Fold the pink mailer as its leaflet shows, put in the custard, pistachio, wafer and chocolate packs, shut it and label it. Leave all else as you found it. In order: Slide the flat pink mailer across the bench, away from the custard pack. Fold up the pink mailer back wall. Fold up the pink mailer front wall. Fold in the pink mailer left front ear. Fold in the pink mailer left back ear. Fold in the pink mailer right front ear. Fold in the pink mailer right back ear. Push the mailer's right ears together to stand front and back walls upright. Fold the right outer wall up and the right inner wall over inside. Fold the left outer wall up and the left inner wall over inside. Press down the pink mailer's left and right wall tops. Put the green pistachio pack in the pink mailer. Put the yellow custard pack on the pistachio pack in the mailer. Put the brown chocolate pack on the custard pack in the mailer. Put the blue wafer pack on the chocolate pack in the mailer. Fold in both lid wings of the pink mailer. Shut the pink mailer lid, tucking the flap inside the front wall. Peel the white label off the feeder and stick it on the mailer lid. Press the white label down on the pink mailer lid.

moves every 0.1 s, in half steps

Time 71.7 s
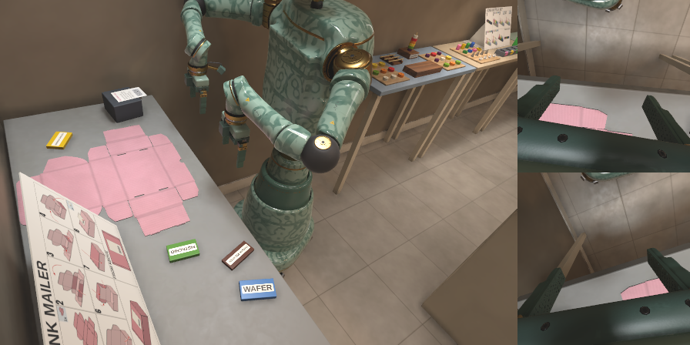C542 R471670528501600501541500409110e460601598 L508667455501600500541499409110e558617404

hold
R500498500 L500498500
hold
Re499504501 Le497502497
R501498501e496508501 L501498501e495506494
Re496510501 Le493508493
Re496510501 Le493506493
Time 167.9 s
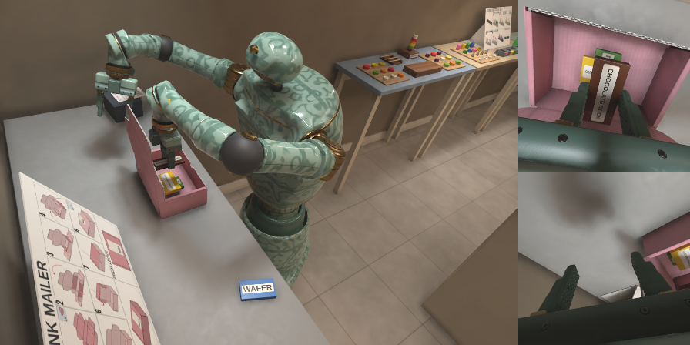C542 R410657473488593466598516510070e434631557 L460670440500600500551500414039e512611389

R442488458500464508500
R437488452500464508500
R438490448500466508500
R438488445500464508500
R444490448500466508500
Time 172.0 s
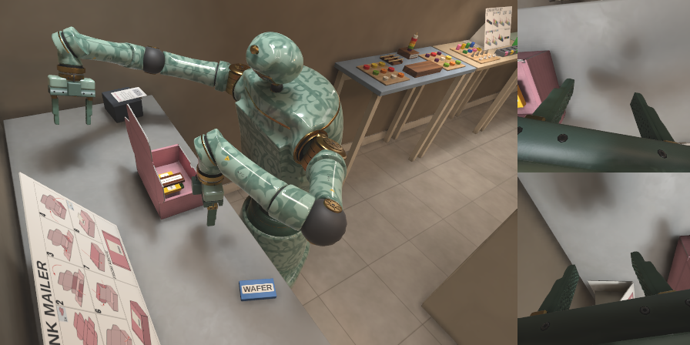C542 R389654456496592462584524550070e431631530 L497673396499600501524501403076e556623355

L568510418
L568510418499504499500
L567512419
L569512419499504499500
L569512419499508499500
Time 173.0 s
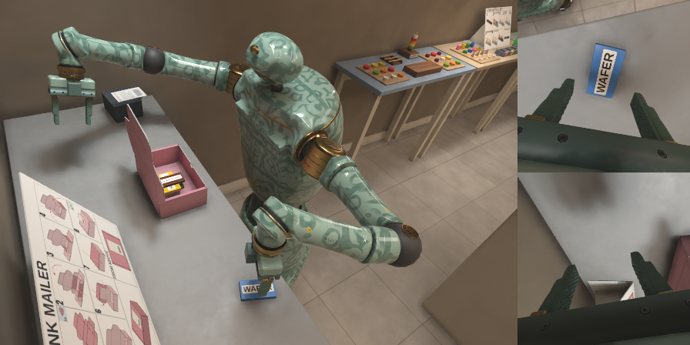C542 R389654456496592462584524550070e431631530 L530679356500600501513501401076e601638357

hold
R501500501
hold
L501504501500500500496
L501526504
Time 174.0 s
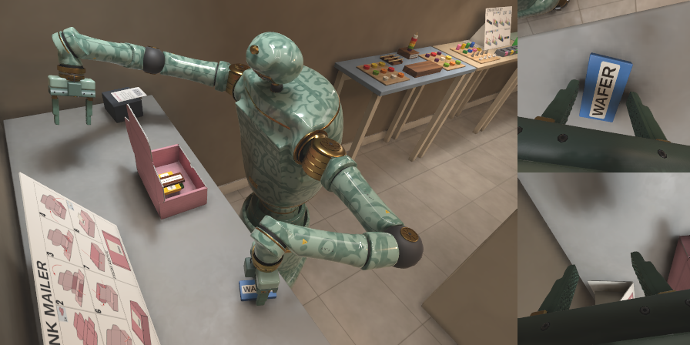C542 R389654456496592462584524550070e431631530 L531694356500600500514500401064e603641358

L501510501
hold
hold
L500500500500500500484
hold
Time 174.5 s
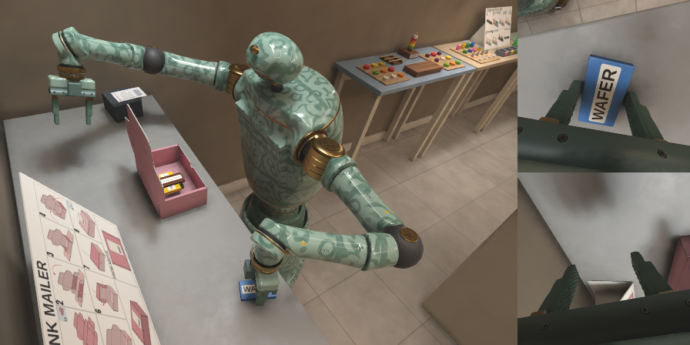C542 R389654456496592462584524550070e431631530 L531695356500600500514500401049e603641358

hold
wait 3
L501498501
L501480501
L500458503
L491436511
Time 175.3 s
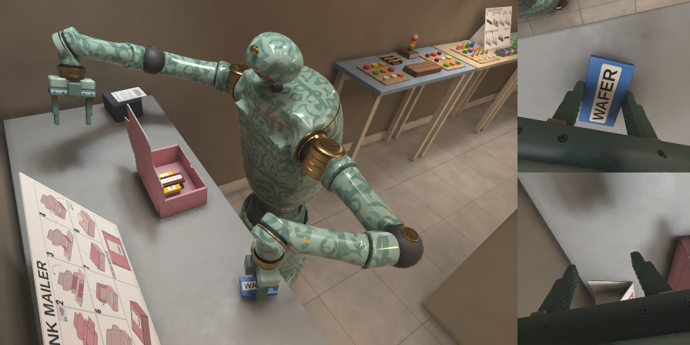C542 R389654456496592462584524550070e431631530 L530689357500600500514500401049e603640358

L482426522
L465436541500494500500
L451454559501488499500
L439472573501484499500e426466479
L431482581500484500500
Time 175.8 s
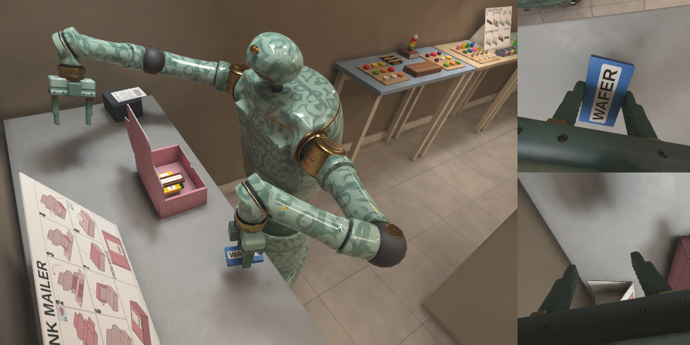C542 R389654456496592462584524550070e431631530 L518676371500600500523499403049e589634354

L429486582501486501500
L426486585501486501500
L426486585501484501500
L428488587501484501500
L429488585501486501500
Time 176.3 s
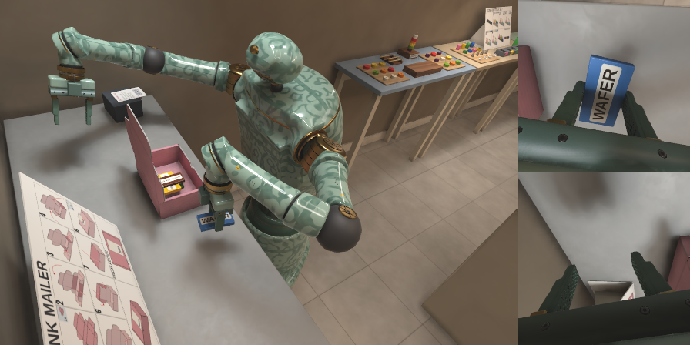C542 R389654456496592462584524550070e431631530 L498673394500600499537499407049e561624354

L428490584501486501500
L429492585503488500500
L429492585504492502500
L429492585503494503500
L429494585500494503500
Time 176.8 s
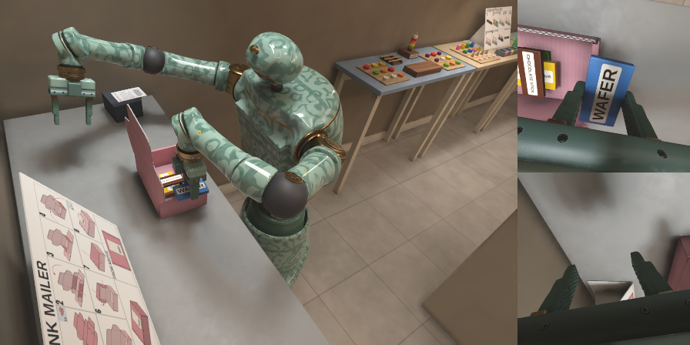C542 R389654456496592462584524550070e431631530 L479671417501600500545499411049e534616366

L429496585501494501500
L429496588501492501500
L430494587501492501500e424498576
L433494581501494501500
L459498549
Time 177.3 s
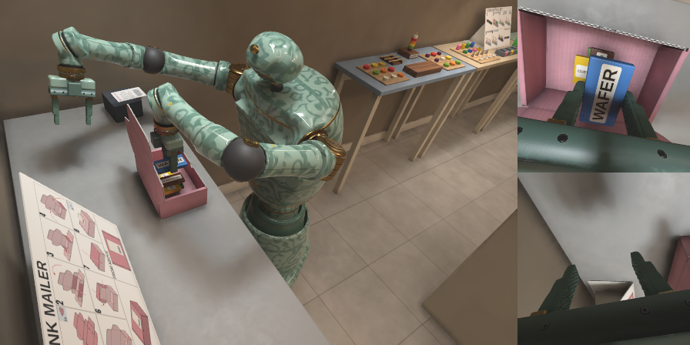C542 R389654456496592462584524549070e431631530 L461669439501600499551499414049e512613386

L487500515
hold
hold
hold
hold
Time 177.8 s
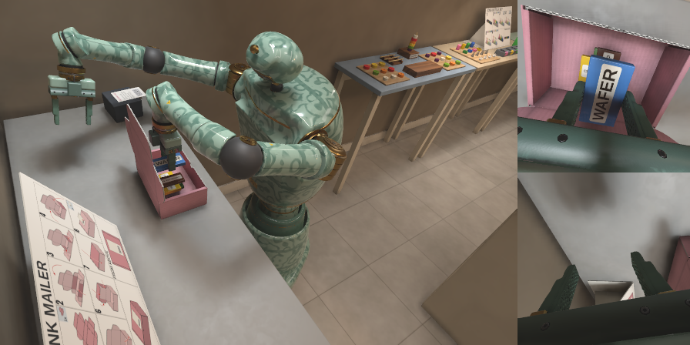C542 R389654456496592462584524550070e431631530 L460670439500600500551500414049e511613388

L500498500
R501498501
hold
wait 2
L500528500
L500556500
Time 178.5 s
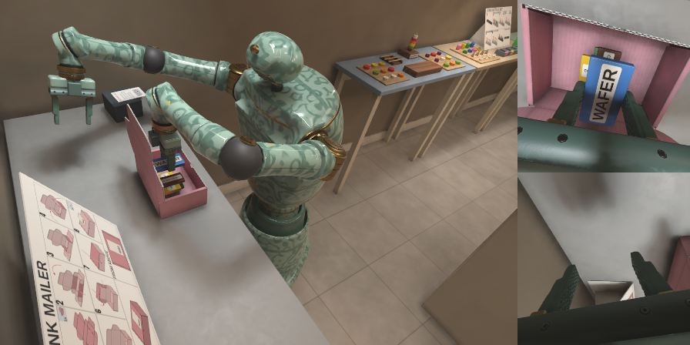C542 R389654457496592462584524550070e431631531 L460672439500600500551500414049e511614388

L500566500
L500562500
L503542500
L503522500
L501508501
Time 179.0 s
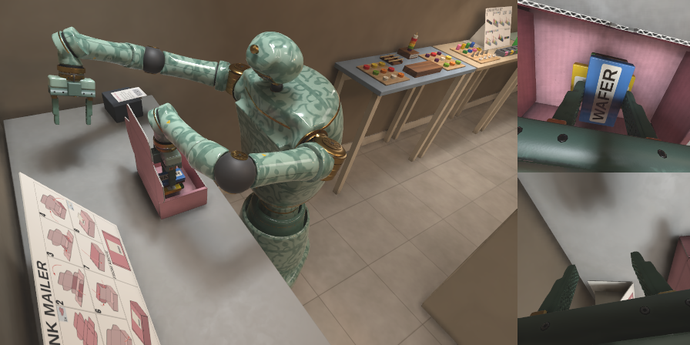C542 R389654456496592462584524550070e431631531 L460686439500600500551500414049e509623386

L501502501500500500515
hold
hold
hold
L501492499
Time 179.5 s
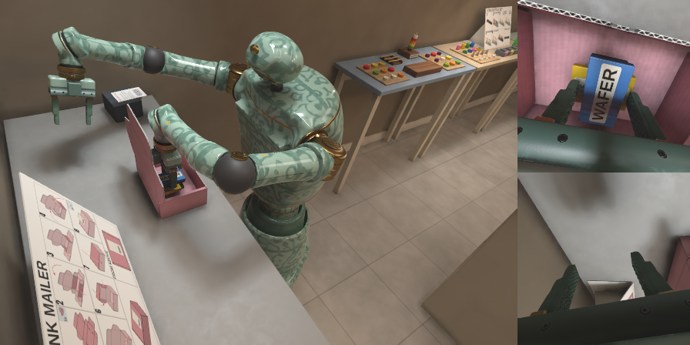C542 R389654456496592462584524550070e431631531 L460686439501600500551500414064e509623386

L504462493
L509432483500502503500
L517428468500512508500
L523442451499522514500
L529458435499528517500e559502437
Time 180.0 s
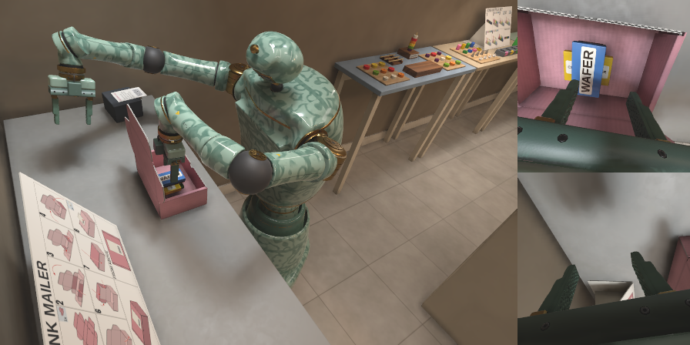C542 R389654456496592462584524550070e431631531 L464671431493600501541504409064e516616380

L532468426498530518504e568520429
L535472421498532518500
L535474421497532517500
L534474422497532517500
L528474425498532518500
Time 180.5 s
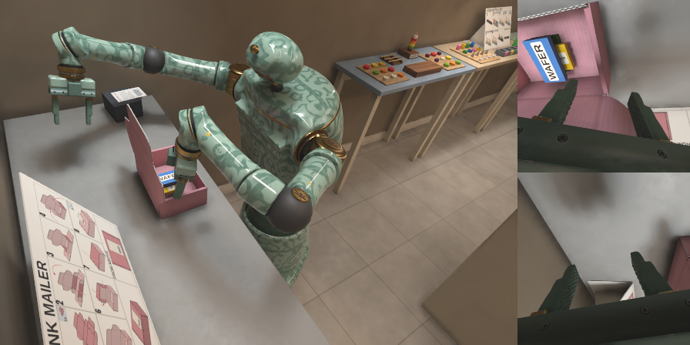C542 R389654456496592462584524550070e431631531 L473663409476597504510507401068e537622362

L521478431499530517500
L512484440499530517500
L502490452498530518503
L493494457498532518500
L489494461498532518500
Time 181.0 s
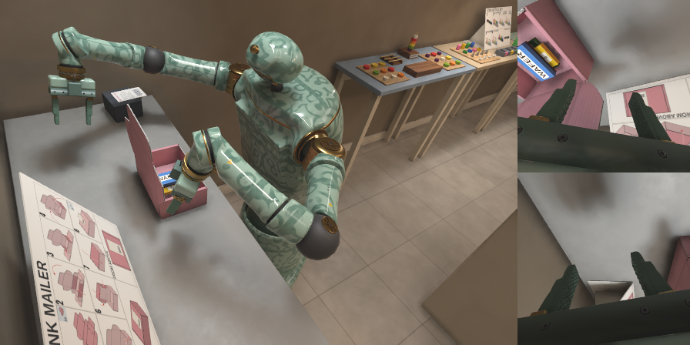C542 R389654456496592462584524550070e431631531 L474660395462592513479506402071e553632354

L486496461498530518500
L486496461498530518500
L486494461498530518500
L479494462498530518500
L469496461499532520500
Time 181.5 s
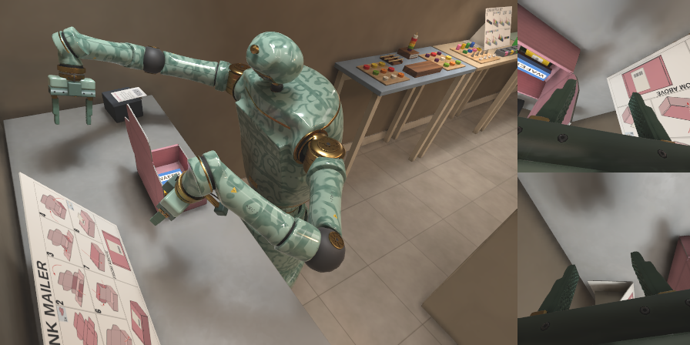C542 R389654456496592462584524550070e431631531 L468659384453585525452499412071e558641353

L453498459499532520500
L442498455498530518500
L435496454496530520500
L436496458498528518500
L460498474498518513500
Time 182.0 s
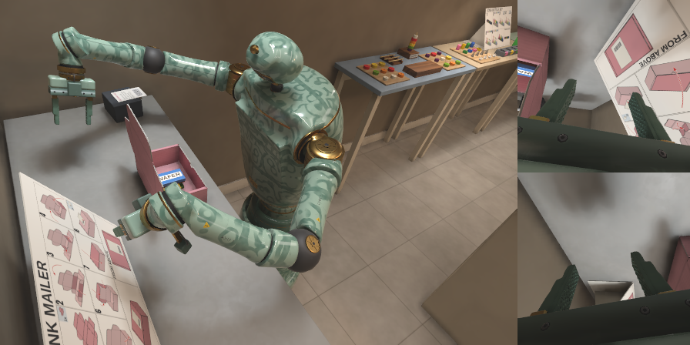C542 R389654456496592462584524549070e431631531 L452659373449576539430489429071e547646355

hold
L501498501499500501500
hold
B499500500
L500498500 B491500500
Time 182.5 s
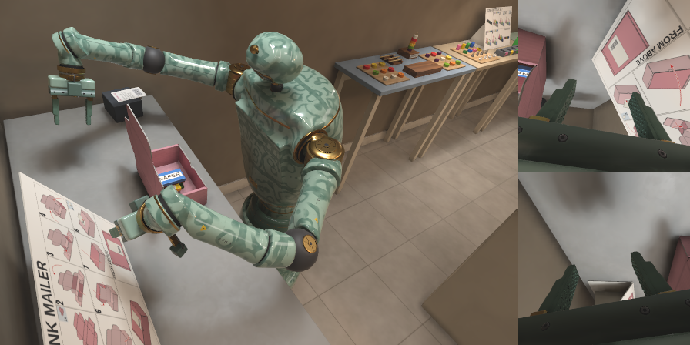C542 R389654456496593462584524550070e431631531 L452659373448576539430488430071e546647356

B477501500
B462502500
B451502499
L507494504 B446503498
B448502500
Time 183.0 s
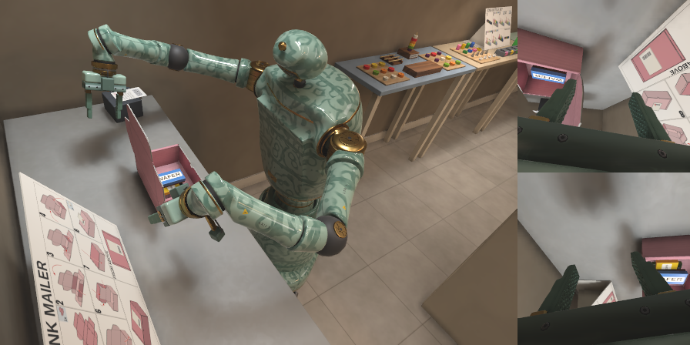C542 R410654469496592462584524549070e449631541 L473658385448576539430488430071e564647366

B457501500
B469501500
B485500500
hold
hold
